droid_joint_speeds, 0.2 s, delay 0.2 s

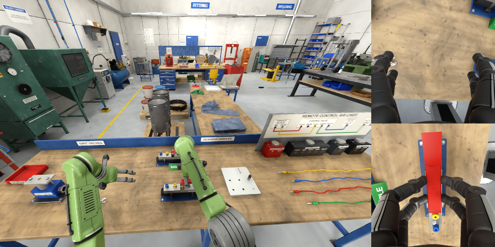R joints -22 0 81 31 57 -152 -96, 517 -53 127, -1 -12 -99, -100 3 0, 19, tips 19 -16 146, 18 19 146, -18 20 146, -18 -15 146. L joints 22 -17 70 77 139 142 -152, 516 314 157, 38 -9 -92, 11 -98 14, 126, tips 18 74 147, 18 -74 147, -18 -74 147, -18 74 147. Torso joints 731. Base. Camera 123 -4 739, 84 -5 -54, -6 -100 0

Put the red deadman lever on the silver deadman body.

[0.01, -0.02, -0.08, 0.08, -0.05, 0.07, -0.06, 0.97, 0.000, 0.000, 0.000, 0.000, 0.000, 0.000, 0.000, 0.000, 0.000, 0.000, 0.000, 0.000, 0.00, 0.00, 0.00, 0.00, 0.00, 0.00, 0.00, 0.00, 0.000, 0.000, 0.000, 0.000, 0.000, 0.000, 0.000, 0.000, 0.000, 0.000, 0.000, 0.000, 0.000, 0.000, 0.000, 0.00]
